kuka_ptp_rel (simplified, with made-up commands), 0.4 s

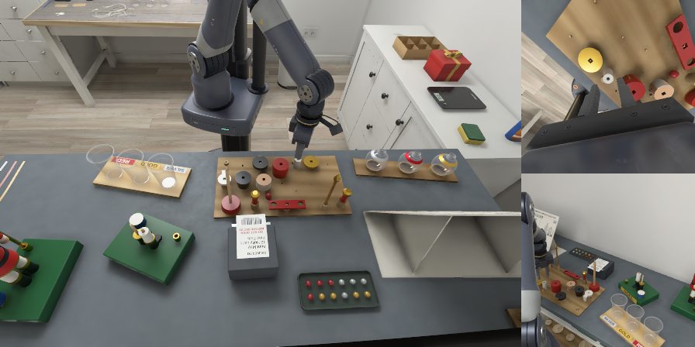R joints -59 35 90 0 55 -25, 286 381 92, 0 0 -100, 99 -10 0, 34. Torso joints 511. Base. Camera 839 378 667, -59 -13 -79, -25 97 3

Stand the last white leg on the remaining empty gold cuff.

PTP_REL {A1 -0.01, A2 0.96, A3 0.36, A4 0.01, A5 -1.32, A6 0.00}
